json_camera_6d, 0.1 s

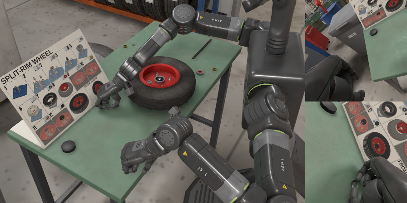R -189 29 1394, -2 69 72, -98 12 -14, 6, tips 18 31 106, 18 61 107, 7 44 70, -9 40 62, -21 40 56. L -44 195 946, 0 75 66, 97 16 -19, 14, tips 15 -26 124, 15 -68 126, 6 -43 74, -10 -40 66, -21 -39 59. Base. Camera 940, 0 -75 -66
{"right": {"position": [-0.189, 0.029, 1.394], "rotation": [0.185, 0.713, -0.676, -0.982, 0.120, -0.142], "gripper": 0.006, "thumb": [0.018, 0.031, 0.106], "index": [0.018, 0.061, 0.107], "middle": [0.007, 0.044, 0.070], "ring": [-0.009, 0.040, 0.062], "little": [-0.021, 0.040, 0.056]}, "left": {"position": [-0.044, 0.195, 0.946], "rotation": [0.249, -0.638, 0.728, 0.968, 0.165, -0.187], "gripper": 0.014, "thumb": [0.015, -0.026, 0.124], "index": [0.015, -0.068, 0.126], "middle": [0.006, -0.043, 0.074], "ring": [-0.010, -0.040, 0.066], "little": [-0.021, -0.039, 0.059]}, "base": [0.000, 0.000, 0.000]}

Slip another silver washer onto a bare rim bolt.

{"right": {"position": [-0.188, 0.031, 1.395], "rotation": [0.186, 0.714, -0.675, -0.982, 0.124, -0.140], "gripper": 0.000, "thumb": [0.018, 0.039, 0.102], "index": [0.019, 0.052, 0.103], "middle": [0.007, 0.044, 0.068], "ring": [-0.010, 0.040, 0.059], "little": [-0.020, 0.040, 0.055]}, "left": {"position": [-0.045, 0.195, 0.946], "rotation": [0.249, -0.638, 0.728, 0.968, 0.165, -0.187], "gripper": 0.014, "thumb": [0.015, -0.026, 0.124], "index": [0.015, -0.068, 0.126], "middle": [0.006, -0.043, 0.074], "ring": [-0.010, -0.040, 0.066], "little": [-0.021, -0.039, 0.059]}, "base": [0.000, 0.000, 0.000]}
